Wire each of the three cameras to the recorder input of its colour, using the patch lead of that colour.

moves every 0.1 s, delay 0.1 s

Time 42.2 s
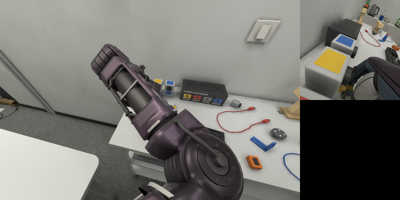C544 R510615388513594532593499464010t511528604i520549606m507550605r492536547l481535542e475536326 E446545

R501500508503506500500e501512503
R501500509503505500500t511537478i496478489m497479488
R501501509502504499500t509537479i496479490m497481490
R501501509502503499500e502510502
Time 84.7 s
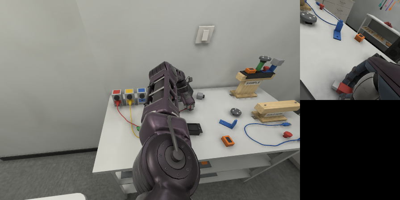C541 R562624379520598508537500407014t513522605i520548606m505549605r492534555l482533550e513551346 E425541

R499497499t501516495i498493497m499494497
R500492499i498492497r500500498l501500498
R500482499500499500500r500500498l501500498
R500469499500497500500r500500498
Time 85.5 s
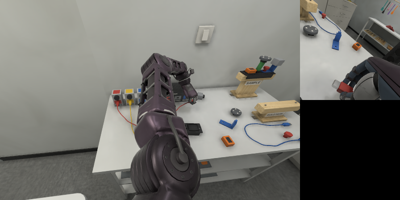C541 R562608380519598509542500409012t513525604i520549605m505550605r492534551l483533546e505542345 E425541

R495437500500485499500t502513496i498492497m500494498r500501498
R491445498500481498500t502515495m500494497
R484461495501476497500r500501498l500501499
R477476492503471497500i499491497
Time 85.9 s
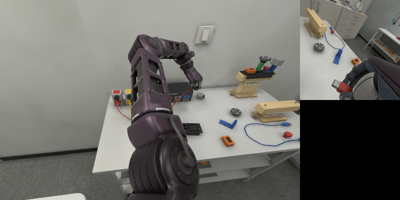C541 R560584380517598513560501420012t513525604i520549605m505549605r492535548l482534544e495527341 E425541

R473486489504467496500r500501499
R472491488504464496500
R473494488505464497500
R476495489506464498500
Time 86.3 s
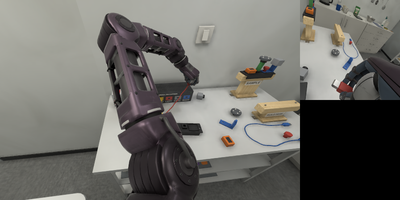C541 R551577377513596524587500451011t513525604i521548605m505549605r492536547l482534543e479514331 E425541

R484501491509466498500
R495509494511469498500
R501520498512474499500
R501530502510479500500
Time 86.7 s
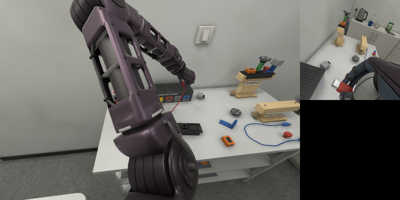C541 R544578375502592538600500496011t513525604i521548605m505549605r492536547l482534543e479500320 E425541

R495539504507483501500t501512497i498493498m500495498l500501500
R488543505503486501500t501511497m500496498
R483544506501487500500t501510498i498494498
R482544506501488500500t501512497i499493497m499495498e509529525
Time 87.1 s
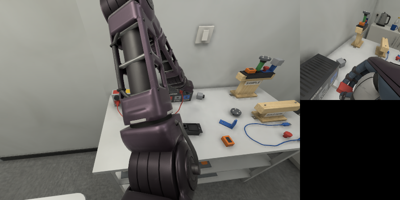C541 R542591376490588546598500520012t513525604i520548606m506549605r492536547l482535543e491501326 E425541

R482544506501488500500t502514496i499492497e510531524
R483542505500489500500t502516495m499494498e510530521
R485535504500490500500i498492497e507528517
R490525503500493500500e506521512
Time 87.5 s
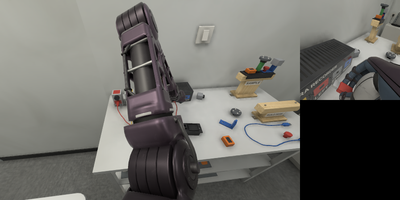C541 R535609379483588544593500536012t513525605i521548605m505549605r492536547l482535543e494512334 E425541

R494515501t501513496i498493497m500495498
R497506500500498500500t501510497i499494498m500496498
hold
hold
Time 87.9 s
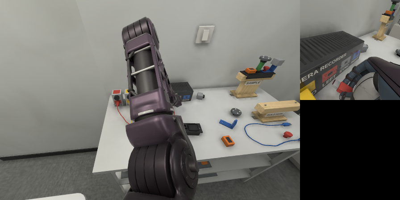C541 R532616380481588542591500542012t513525604i520548605m505549605r492536547l482535543e495518338 E425541

Rt501511497
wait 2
R503501504502503500500
R507503509504505500500
R506504512
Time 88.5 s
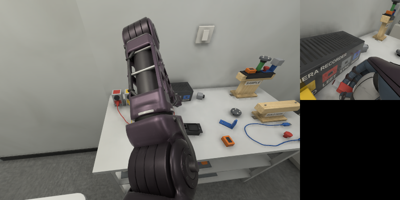C541 R532616380481588543591500541012t513524604i520548606m505549605r492536547l482535543e495518338 E425541

R503503511
R501501509
R500501506
R500501503
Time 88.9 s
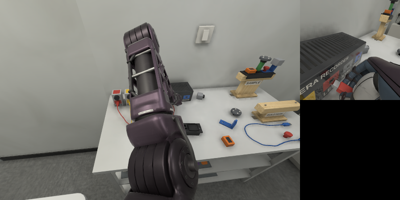C541 R534617385482587546593499538012t513524604i520548606m505549605r492536547l482535543e495521339 E425541

R501501501
R502500501499501499500
R502500501497503499500
R499498501493508497500
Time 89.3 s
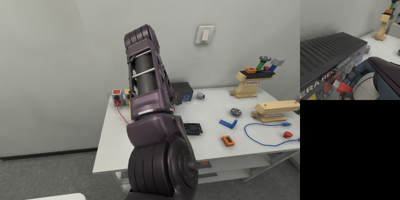C541 R535618386483587546593499537012t513524604i520548606m505549605r492536547l482535543e495522340 E425541

R497496501489514496500
R493493503484521495500
R489493504481525496500t503513496i498493497m500495498
R489495503486518497500t504515495m500494497
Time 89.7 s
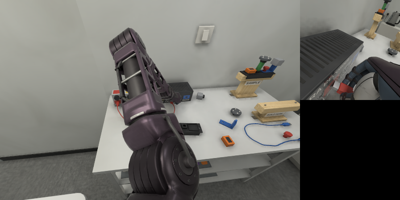C541 R535617386494593535598498522012t511524604i520547605m505550605r492536547l482535543e482526338 E425541

R494498501493509499500t504516495i498493497
Rt503515496i499491497
hold
hold
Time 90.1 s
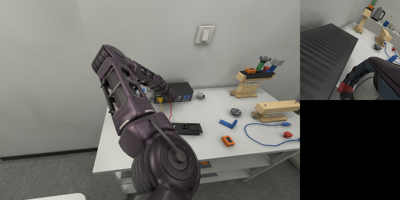C541 R533616387501597524600498506012t513525604i520548605m505549605r492536547l482535543e471534335 E425541

R499499501500499500500t503521492i497488495m499491496
R499500502500498500500t505531486i496483492m499486493
R499500502t506536481i495480490m499484491
R499500503t506537479i496479489m499483490
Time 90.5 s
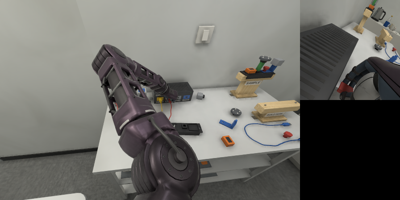C541 R532616387500597523600498507011t513526604i520548605m505549604r492536547l482535543e471534335 E425541

R498499503501501500500m499483491
R497499504501502500500t506536480
R497499505501503500500
R497500507502504500500
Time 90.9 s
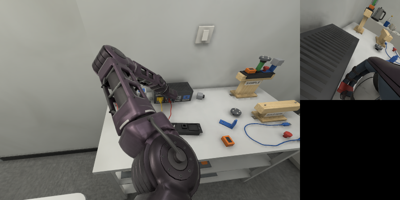C541 R532616388501597524600498505010t512526604i520548605m506549605r492536547l482535543e471535336 E425541

R496500508502506500500
R496500509503506500500
R496500509503507500500
R496500509503506500500
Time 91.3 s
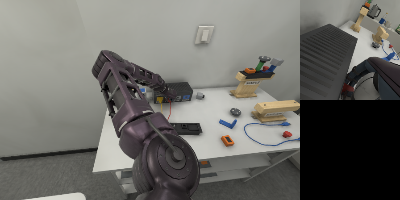C541 R532616390502597525600498498010t511527604i520548605m506550605r492536547l482535543e469538336 E425541

R496499509503506500500t510536480m498481489
R496500509503504500500
R496500510503503500500t509535480i496481490m498481489
R496500510502502500500
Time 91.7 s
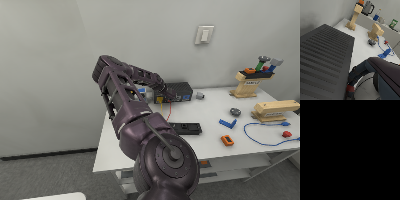C541 R532616391505596527599498489009t508527603i520548605m506550605r492536547l482535543e468542336 E425541

hold
hold
R497500508502500500500
hold
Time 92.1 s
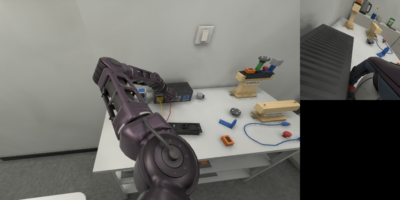C541 R532616391506596527599498486009t506528603i520548605m506551605r492536547l482535543e468543336 E425541

hold
R497500508501498499500
R497500505500492499500
R498500502498486500500
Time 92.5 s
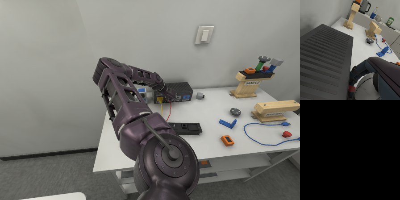C541 R532616391506596527599498485009t506528603i520547605m506551605r492536547l482535543e468543336 E425541

R499500499497483500500
R500500498497484500500
R500499498t508535480m498482490
hold
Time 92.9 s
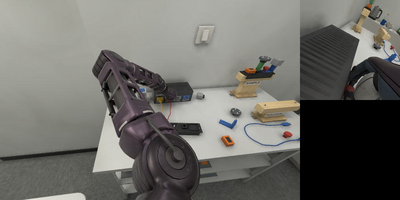C541 R532616390502597524600498503010t510527603i520549605m506550605r492536547l482535543e470537336 E425541

hold
R499500499500499500500t505535480i495479490
hold
Rt502520493i498489496m501491496
R500499499t501500500i499500500m500499500
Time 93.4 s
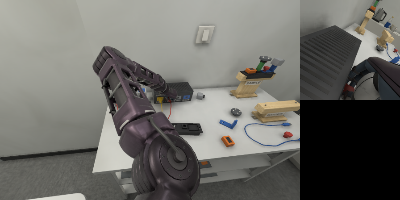C541 R532616389501597524600498507010t510527603i521549605m504550605r492536547l482535543e471535336 E425541

R500498499t500498500i500502500m499502500
R499497499t500496500i500504500m499504500
R499495497t500491499i500511499m500510499r500500501l500500501
R500493496501500500500t501484500i501519499m501519500r500499504l500498504
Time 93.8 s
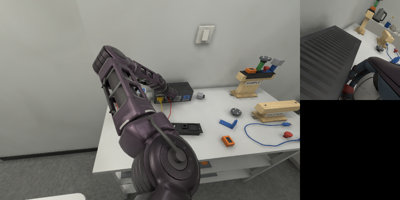C541 R532616389500597524600498507017t510524604i521553606m504553605r492536547l482535543e471535335 E425541

R501489491502500500500t502487500i499516499m501514500r500499503l500499503
R502486486503500500500t502493501i499508500r500499505l501498504
R501483480504500500500r500499504l501499503
R502484475505500500500r500499504l501499503
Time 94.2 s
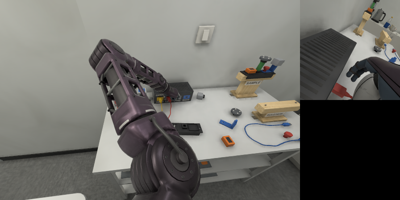C541 R532611386500596526600498507047t512510604i520569605m505569605r492535552l482533547e471530334 E425541

R502488475506500501500
R501492481l500500501
R501496488503500500500
R500498494
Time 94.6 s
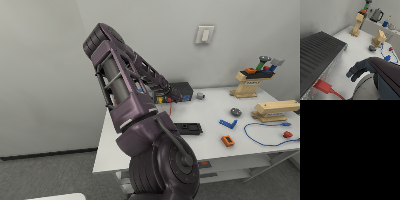C541 R533607378499595532600498507047t513510605i520569605m505569605r492534555l482533550e472521331 E425541

hold
hold
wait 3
R501499499
hold
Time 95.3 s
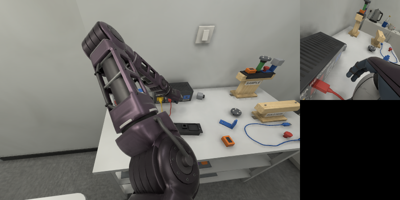C541 R533607377500594533600498507047t513510605i520569605m505569605r492534555l482533550e472520330 E425541

hold
hold
R500497494500504501500t500496500i500504500m501504500
R501493487500508501500
R503486476501516500500
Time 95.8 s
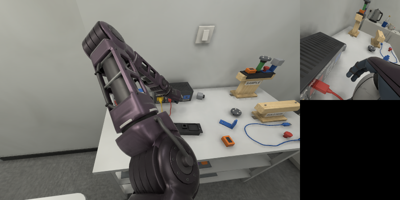C541 R533607377500594533600498506048t513509605i520570605m505570605r492534555l482533550e472520330 E425541

R505482466501523500500t500498500
R506480458501528500500e469510483
R506481454501531501500
R507482453501532500500
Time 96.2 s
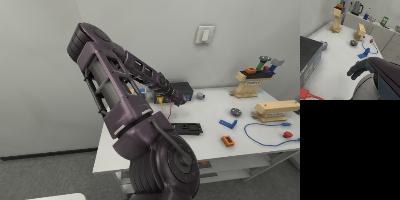C541 R535601365509594533598499479055t513506605i520573605m506573605r492534555l482533550e463520325 E425541

R507483453501533500500
R507484454501532500500
R506485458501529500500
R505489468500522500500
